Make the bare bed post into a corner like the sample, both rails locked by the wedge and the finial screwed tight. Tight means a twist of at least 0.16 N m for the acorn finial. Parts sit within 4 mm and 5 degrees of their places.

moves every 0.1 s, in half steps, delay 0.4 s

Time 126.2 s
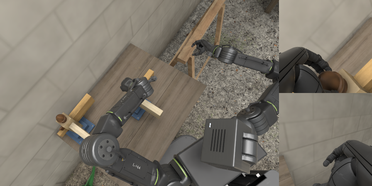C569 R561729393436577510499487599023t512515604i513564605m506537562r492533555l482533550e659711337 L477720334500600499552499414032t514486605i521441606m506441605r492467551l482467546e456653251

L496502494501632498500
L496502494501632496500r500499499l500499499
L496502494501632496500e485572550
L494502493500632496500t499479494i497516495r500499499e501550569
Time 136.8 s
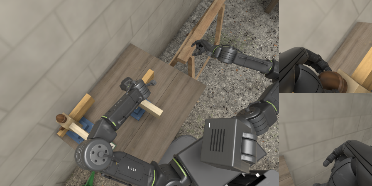C569 R561729393436577510499487599023t512515604i513564605m506537562r492533555l482533550e659711337 L478720334500600499545499411031t515485604i520443605m506440605r492466551l483467547e452657248

L494502493501632496500
L494502493501632496500t499482496i498513497r500499499l500499499e485570548
L494502493501632496500e501550569
L493502495501610496500e510530568
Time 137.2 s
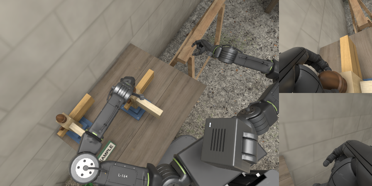C569 R561729393436577510499487599023t512515604i513564605m506537562r492533555l482533550e659711337 L478720334499600499471499404031t514484604i520442605m506439605r492467549l483467545e443670243

L495502496501570496500e510514547
Lt498484496i498515495m499516494r499499499l500499499
hold
hold
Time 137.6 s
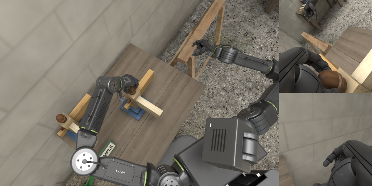C569 R561730393436577510499487599023t512515604i513564605m506537562r492533555l482533550e659711337 L478720334499600500414499449031t515483604i520440606m506438606r492466548l482466544e442680251

hold
L497500497500500500500
hold
hold
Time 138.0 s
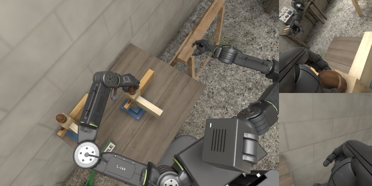C569 R561729393436577510499486599023t512515604i513564605m506537562r492533555l482533550e659711338 L478720334500600501408501462030t514483604i520441605m505439605r491465547l482465543e443680254

hold
L495500496498496499500t498485497i499512497m500513496r500499499
L493502497498486499500t499494499i499505499m500505499
L493502497498448499500t500501500i500499500m500499500r500501500
L493502495497408501500m500499500r500501501e494468444
L495502496498378499500t500502500i499499500m500499500e501446432
L497500497500368500500t500503500i499500500m500499500
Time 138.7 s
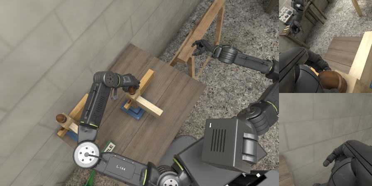C569 R561729393436577510499486599023t512515604i513564605m506537562r492533555l482533550e659711337 L478720334500600501408500461031t514484604i520441605m505439606r491464547l482465543e443680254

L500500496501364498500t500504500i499499500m500498500
L500498496503364499500t500502500m500497499e535422488
L501498498503364499500i499501499m500498499
L501496498504364501500
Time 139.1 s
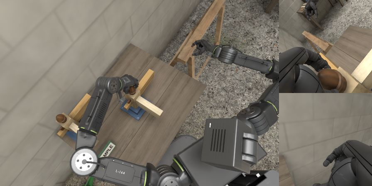C569 R561729393436577510499486599023t512515604i513564605m506537562r492533555l482533550e659711337 L477720334499600499447499415037t514485604i521436606m505436606r491465548l482465543e442673244

L500496500504364501500i499502499
L500496500501364503500i500502500e577430582
L500498500501364503500i500499500r500500501l500500501e592432594
L501498498499362504500t499500500r500501503l501502502e618426598
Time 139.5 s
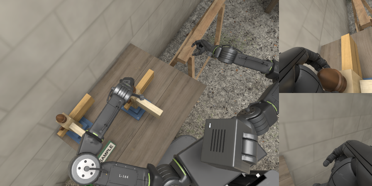C569 R561729393437577510499486599023t512515604i513564605m506537562r492533555l482533550e659711337 L477721333501600499512499401040t514487604i520435605m505434605r491465548l482465543e449660244

L501498498499362504500e638432597
L501496498499370504500r500500502l500501502e632452591
L501496498501406503500t501498500r500500501l500500501
Lr500500501
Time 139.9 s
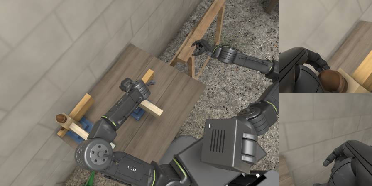C569 R561729393437577510499486599023t512515604i513564605m506537562r492533555l482533550e659711337 L477720334501600500579499438040t514488604i520436605m505434605r491465548l482466544e463648258

L500500496499482502500r500500501l500500501
hold
hold
hold
